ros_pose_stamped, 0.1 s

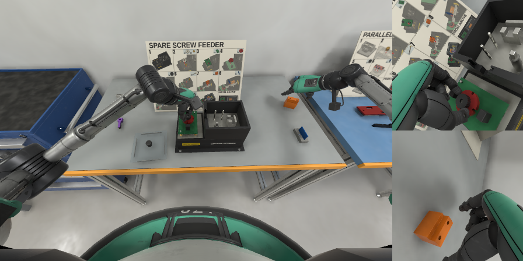R 624 -478 970, 47 -32 -82, 40 91 -12, 63, tips 15 -7 124, 15 100 126, 6 43 74, -10 40 66, -21 39 59. L 442 32 1030, 2 0 -100, -87 48 -1, 13, tips 14 -28 124, 16 -68 126, 6 -44 74, -10 -41 66, -22 -39 59. Base. Head 0 52. Camera 86 0 1414, 60 0 -80, 0 -100 0
right_pose: {position: {x: 0.6240, y: -0.4776, z: 0.9696}, orientation: {x: 0.180, y: 0.938, z: -0.116, w: 0.274}}
right_gripper: {position: 0.0635}
right_thumb: {thumb_x: 0.0152, thumb_y: -0.0068, thumb_z: 0.1243}
right_index: {index_x: 0.0151, index_y: 0.0999, index_z: 0.1256}
right_middle: {middle_x: 0.0061, middle_y: 0.0434, middle_z: 0.0743}
right_ring: {ring_x: -0.0099, ring_y: 0.0404, ring_z: 0.0658}
right_little: {little_x: -0.0210, little_y: 0.0392, little_z: 0.0593}
left_pose: {position: {x: 0.4423, y: 0.0322, z: 1.0299}, orientation: {x: -0.508, y: 0.861, z: -0.004, w: 0.008}}
left_gripper: {position: 0.0129}
left_thumb: {thumb_x: 0.0143, thumb_y: -0.0279, thumb_z: 0.1245}
left_index: {index_x: 0.0156, index_y: -0.0680, index_z: 0.1256}
left_middle: {middle_x: 0.0063, middle_y: -0.0436, middle_z: 0.0744}
left_ring: {ring_x: -0.0098, ring_y: -0.0406, ring_z: 0.0655}
left_little: {little_x: -0.0217, little_y: -0.0392, little_z: 0.0591}
base: {forward: 0.0000, left: 0.0000, turn_left: 0.000}
head: {pan: -0.001, tilt: 0.907}

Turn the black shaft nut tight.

right_pose: {position: {x: 0.6239, y: -0.4776, z: 0.9697}, orientation: {x: 0.180, y: 0.938, z: -0.116, w: 0.274}}
right_thumb: {thumb_x: 0.0154, thumb_y: -0.0069, thumb_z: 0.1242}
right_index: {index_x: 0.0151, index_y: 0.0993, index_z: 0.1256}
right_middle: {middle_x: 0.0061, middle_y: 0.0433, middle_z: 0.0743}
right_ring: {ring_x: -0.0100, ring_y: 0.0403, ring_z: 0.0654}
right_little: {little_x: -0.0214, little_y: 0.0391, little_z: 0.0588}
left_pose: {position: {x: 0.4425, y: 0.0301, z: 1.0296}, orientation: {x: -0.508, y: 0.862, z: -0.004, w: 0.008}}
left_gripper: {position: 0.0078}
left_thumb: {thumb_x: 0.0152, thumb_y: -0.0294, thumb_z: 0.1245}
left_index: {index_x: 0.0151, index_y: -0.0628, index_z: 0.1256}
left_middle: {middle_x: 0.0062, middle_y: -0.0437, middle_z: 0.0746}
left_ring: {ring_x: -0.0099, ring_y: -0.0411, ring_z: 0.0650}
left_little: {little_x: -0.0215, little_y: -0.0393, little_z: 0.0592}
